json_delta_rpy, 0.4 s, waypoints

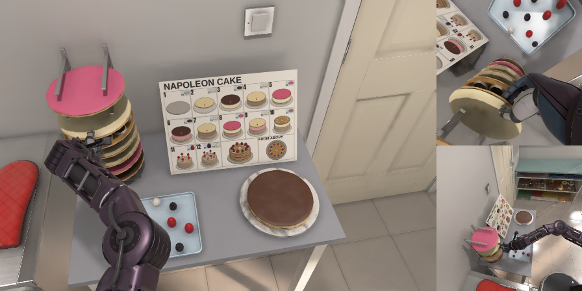R 717 12 1056, 97 22 -14, -13 -3 -99, 19, tips 13 24 104, 20 55 106, 5 55 105, -8 34 55, -18 32 50. Base. Camera 140 -344 1721, 65 4 -76, 5 -100 -1

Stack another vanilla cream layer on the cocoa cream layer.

{"arm": {"position": {"x": 11.5, "y": 3.3, "z": 0.5}, "rotation": {"roll": -0.1, "pitch": -0.2, "yaw": 0.0}, "thumb": {"thumb_x": -0.3, "thumb_y": 0.4, "thumb_z": 0.0}, "index": {"index_x": 0.0, "index_y": -0.1, "index_z": 0.0}, "middle": {"middle_x": 0.0, "middle_y": 0.5, "middle_z": 0.3}, "ring": {"ring_x": 0.0, "ring_y": 0.1, "ring_z": -0.6}, "little": {"little_x": 0.2, "little_y": 0.0, "little_z": 0.1}}, "base": {"forward": 0.0, "left": -0.1, "turn_left": 0.0}}
